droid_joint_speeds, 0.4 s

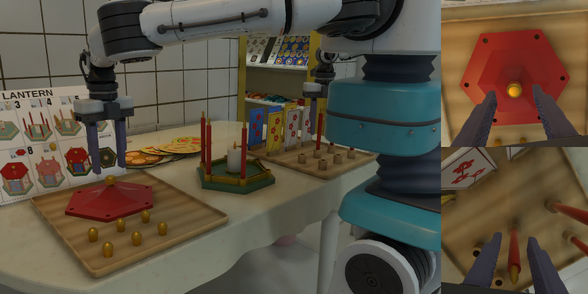R joints 88 73 -107 116 -99 74 -91, 379 -345 104, 0 0 -100, -71 -71 0, 40. L joints 78 45 -88 66 84 -81 22, 561 353 102, 0 0 -100, 0 -100 0, 56. Torso joints 392. Base. Camera -203 745 391, 67 -69 -28, -71 -70 1

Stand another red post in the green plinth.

[0.00, -0.01, 0.00, -0.01, 0.00, 0.00, 0.00, 1.00, 0.00, 0.00, 0.00, 0.00, 0.00, 0.00, 0.00, 0.56, 0.000, 0.000, 0.000, 0.000]
